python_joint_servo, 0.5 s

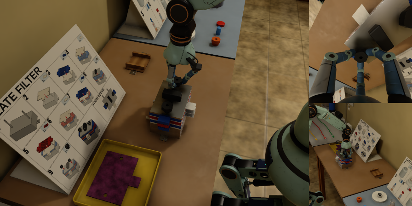R joints -2 4 116 -1 48 -21, 385 11 127, 0 -1 -100, 92 40 0, 28, tips 0 -21 146, 20 11 146, -18 11 146. Torso joints 146. Camera 176 647 707, 29 -63 -72, -91 -42 0
arm.servo_j([-0.034, 0.078, 2.027, -0.019, 0.835, -0.368])
arm.gripper.move(0.028)
arm.move_thumb(0.000, -0.021, 0.146)
arm.move_index(0.020, 0.011, 0.146)
arm.move_middle(-0.018, 0.011, 0.146)
torso.move(0.146)

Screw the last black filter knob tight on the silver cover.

arm.servo_j([-0.035, 0.081, 2.024, -0.017, 0.835, 0.419])
arm.gripper.move(0.013)
arm.move_thumb(0.000, 0.001, 0.134)
arm.move_index(-0.009, -0.005, 0.128)
arm.move_middle(0.010, -0.006, 0.127)
